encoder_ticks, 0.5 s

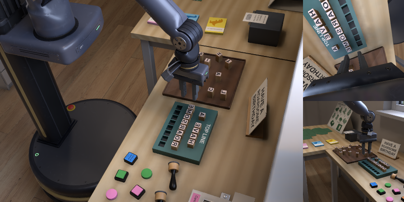R joints 11 61 70 0 48 -93, 591 -98 77, 1 0 -100, -99 14 -1, 28. Torso joints 547. Base. Camera 850 -839 869, -33 62 -72, 92 37 -10
2168,2744,2846,2053,2596,989,28,547,0,0,2048

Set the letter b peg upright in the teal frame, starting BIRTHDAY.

2039,2664,3034,2055,2490,1647,28,547,0,0,2048
